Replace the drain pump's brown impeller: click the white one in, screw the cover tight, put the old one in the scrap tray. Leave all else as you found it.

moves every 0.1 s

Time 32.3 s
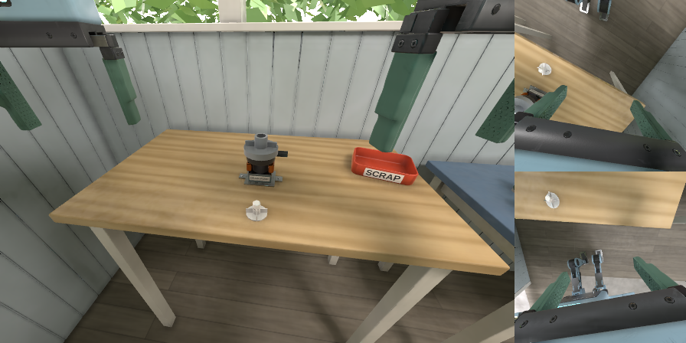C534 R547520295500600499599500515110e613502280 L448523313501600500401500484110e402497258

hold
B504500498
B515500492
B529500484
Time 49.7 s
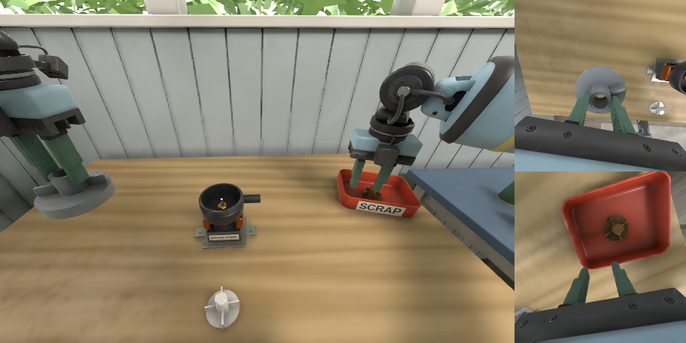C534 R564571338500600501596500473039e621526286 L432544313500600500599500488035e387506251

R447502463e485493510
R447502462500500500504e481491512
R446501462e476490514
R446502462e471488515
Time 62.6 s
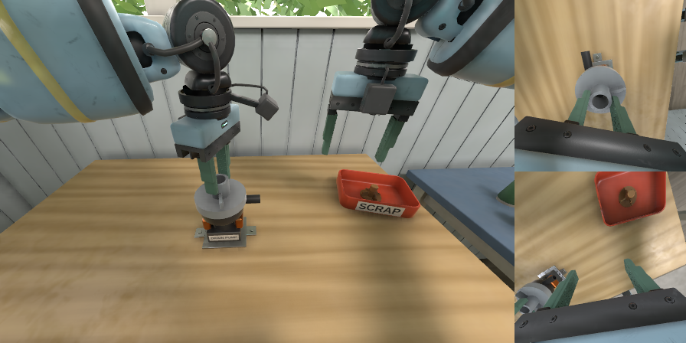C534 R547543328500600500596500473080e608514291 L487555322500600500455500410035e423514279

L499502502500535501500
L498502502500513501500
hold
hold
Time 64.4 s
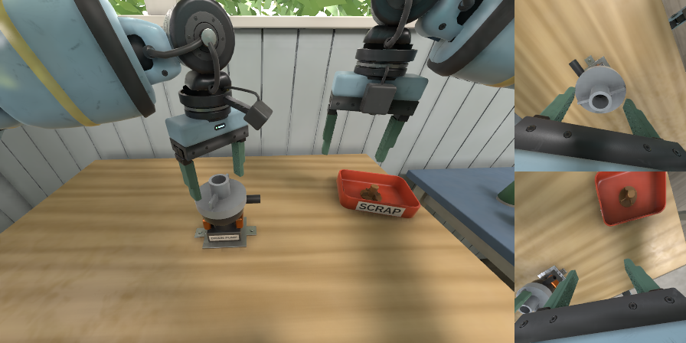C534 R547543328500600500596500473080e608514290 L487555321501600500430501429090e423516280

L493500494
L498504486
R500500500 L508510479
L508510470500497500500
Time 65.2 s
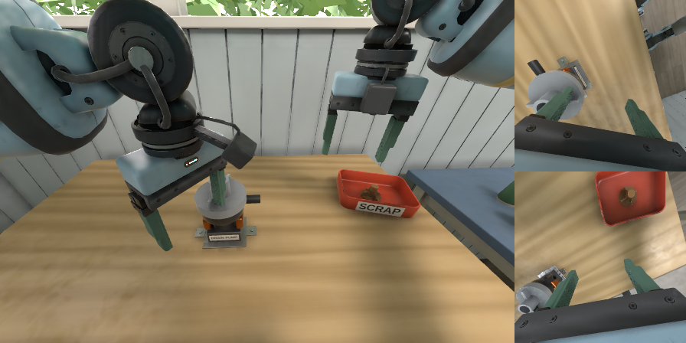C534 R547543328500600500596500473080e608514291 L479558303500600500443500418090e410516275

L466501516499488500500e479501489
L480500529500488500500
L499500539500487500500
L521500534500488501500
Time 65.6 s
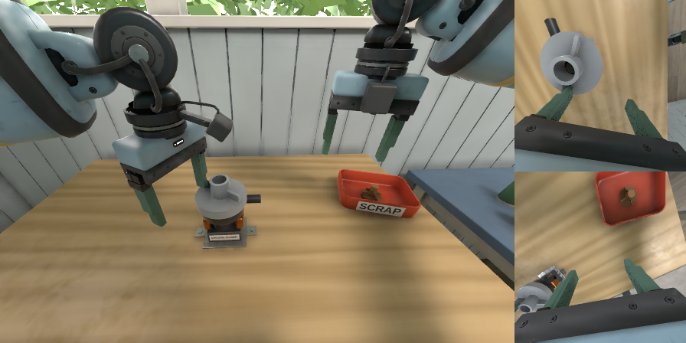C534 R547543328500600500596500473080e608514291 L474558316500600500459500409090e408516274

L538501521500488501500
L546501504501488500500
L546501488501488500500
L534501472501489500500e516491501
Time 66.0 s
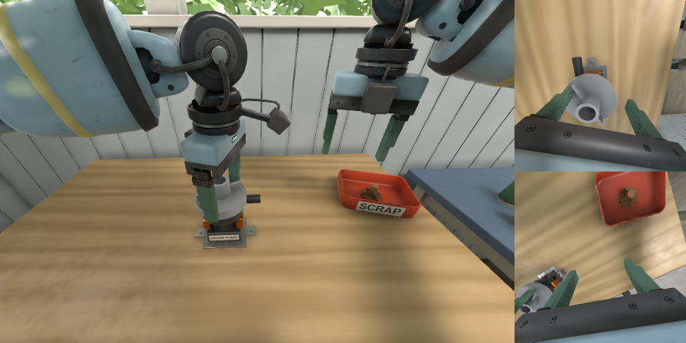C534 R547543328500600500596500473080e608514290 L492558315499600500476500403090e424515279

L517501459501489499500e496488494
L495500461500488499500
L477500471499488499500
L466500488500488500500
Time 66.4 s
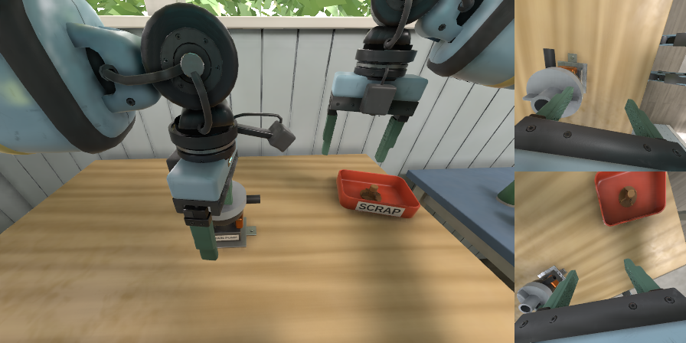C534 R547543328500600500596500473080e608514290 L488559301500600500493500400090e417511276

L462500503500488500500
L471500520500488500500
L486501536499488500500
L503501540499492500500
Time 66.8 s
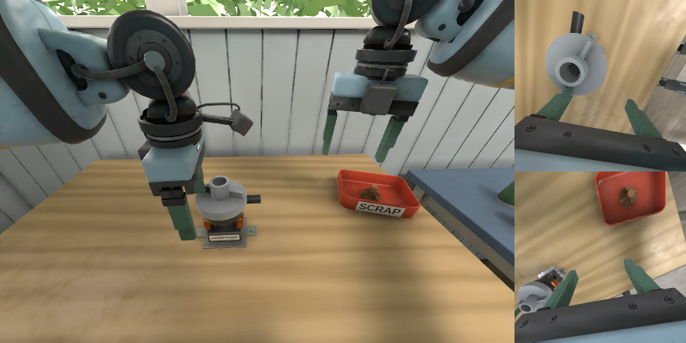C534 R547543328500600500596500473080e608514291 L479559311500600500511500401090e410513274

L517501533500496500500e528498511
L522501519e527497509
L520499508501500500484
L512496505
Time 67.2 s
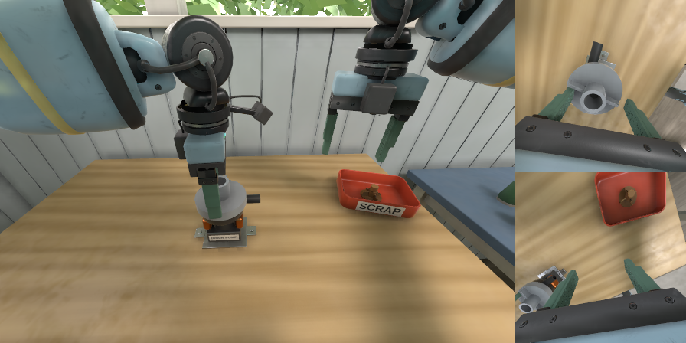C534 R547543328500600500596500473080e608514290 L487559319500600500513500401079e421513278

L505491506501501500464
L501490506
L500494506500500500460
L499499504500500500460
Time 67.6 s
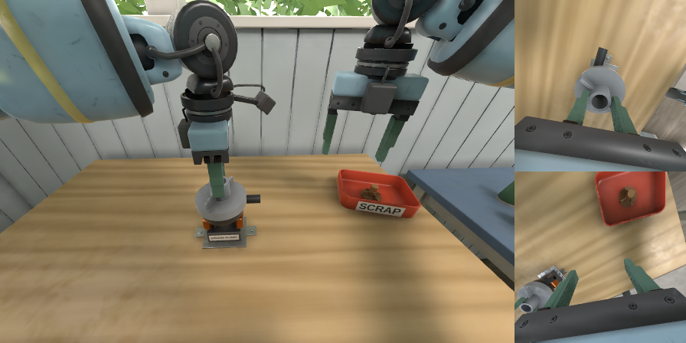C534 R547543328500600500596500473080e608514290 L487556321500600500512500401036e424512278

L499501502500500500463
hold
hold
L499501501500513500500
L499501501500535500500
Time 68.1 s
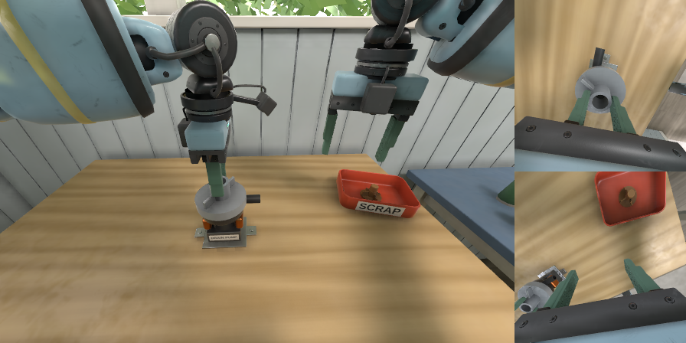C534 R547543328500600500596500473080e608514291 L487556322500600500498500400035e424513279

L499501501499548501500
L499501501499552501500
L499501501499549501500e500505502
L499501501499543501500
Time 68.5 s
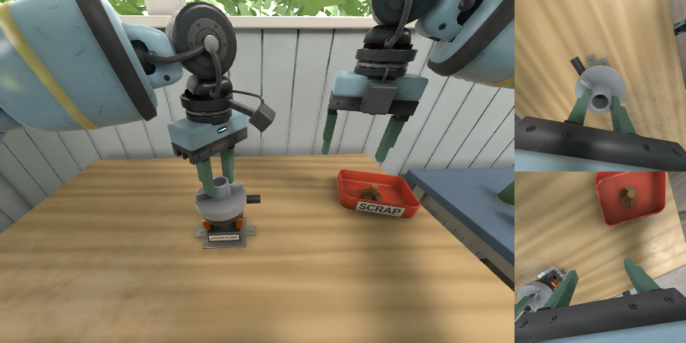C534 R547543328500600500596500473080e608514291 L487556322500600500432500426036e423516280

L500501501499537501500
L500501500500531500500
L500501500500526500500
L500500499499524500500
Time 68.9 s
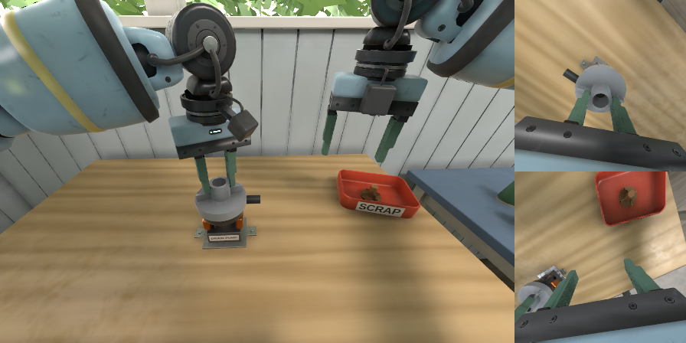C534 R547543328500600500596500473080e608514290 L487556322500600500408500460036e423518281

L500500499499517501500
L500500500500509501500
hold
L500500500500501500500
hold
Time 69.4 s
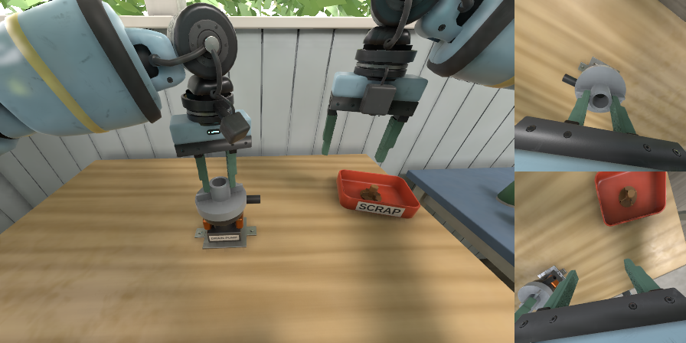C534 R547543329500600500596500473080e608514290 L487556322499600500405500470035e424519281

L500500499500501500517
hold
hold
hold
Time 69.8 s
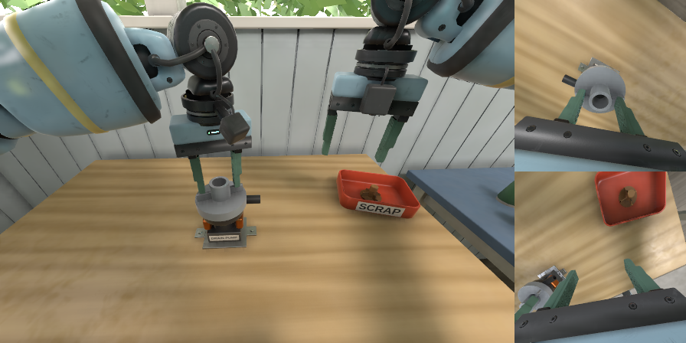C534 R547543329500600500596500473080e608514291 L487556322499600500404500471052e424519281

L500500501500500500509
L500493501
L500482500500500500514
L497470495
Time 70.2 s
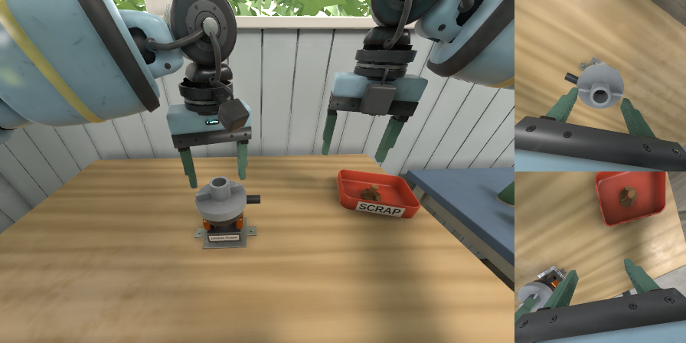C534 R547543328500600500596500473080e608514290 L487551322499600500404500471075e425517281

L492462488500500500511
L486463480
L480468472500500500504e478482484
L480477472
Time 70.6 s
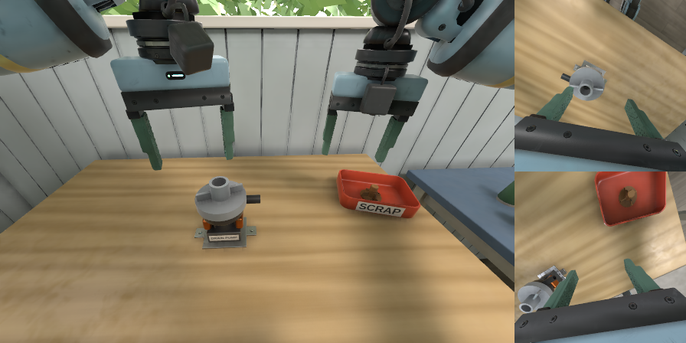C534 R547543328500600500596500473080e608514290 L480536312500600501404500471090e420509276

L484483478
L491491487
L497496495
hold
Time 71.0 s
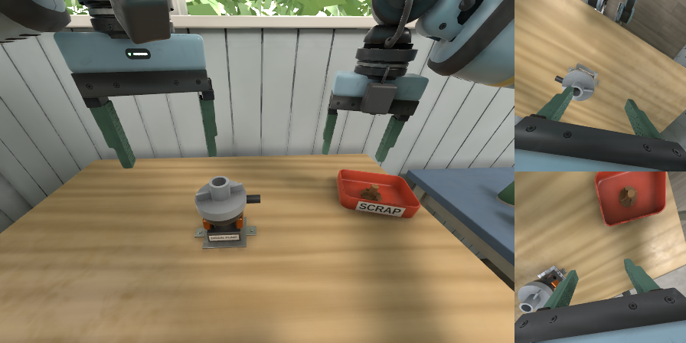C534 R547543328500600500596500473080e608514290 L477532307500600501404500471090e414507272

L500500500
hold
hold
hold
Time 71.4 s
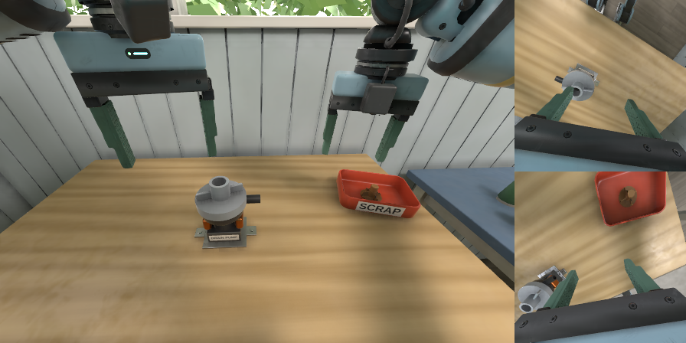C534 R547543328500600500596500473080e608514290 L477532307499600500404500471090e415507272

hold
hold
hold
hold
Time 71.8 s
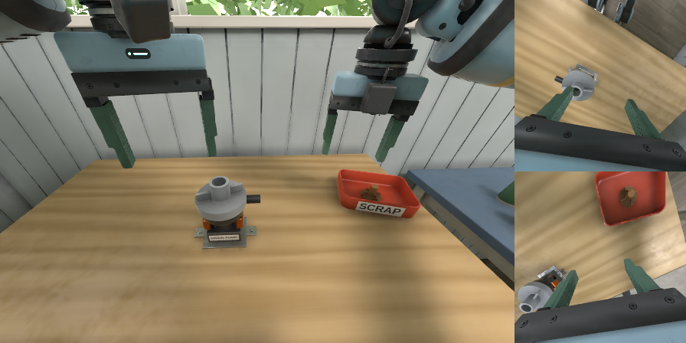C534 R547543328500600500596500473080e608514290 L477532307499600500404500471090e415507272

done
